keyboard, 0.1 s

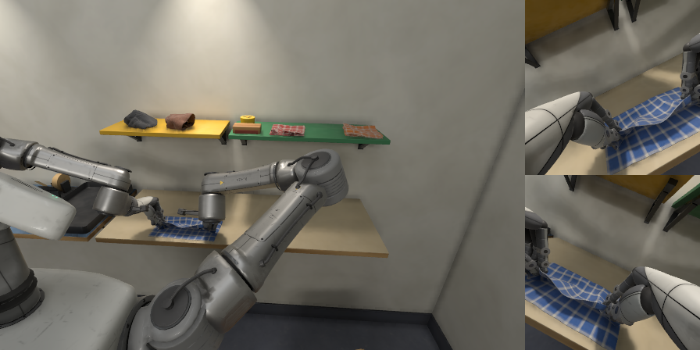R -191 580 802, -22 95 22, 6 -21 98, 0, tips 19 54 132, 28 59 137, 6 47 131, -12 51 132. L -368 579 819, 22 96 19, -7 21 -98, 0, tips 19 -52 134, 27 -59 137, 5 -49 134, -11 -51 132. Base. Camera 622, 1 42 91, 100 -2 0

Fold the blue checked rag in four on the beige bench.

R> f1 s1 i1 L> f1 i1
